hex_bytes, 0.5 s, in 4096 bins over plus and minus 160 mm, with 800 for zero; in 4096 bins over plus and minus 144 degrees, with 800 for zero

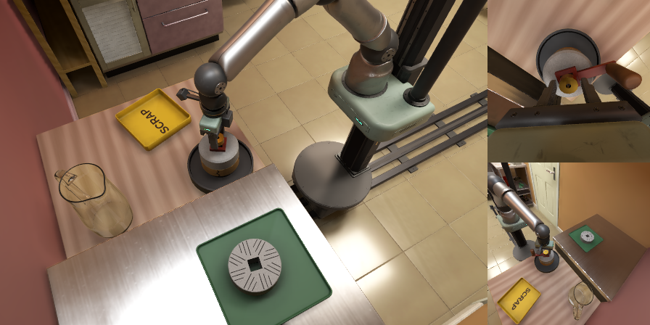R -78 777 583, 0 100 1, 28 -1 96, 49. Base. Camera 944, 0 84 54, 100 0 0

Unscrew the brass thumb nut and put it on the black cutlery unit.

7FB7FE80E8027F9B518E7800800800
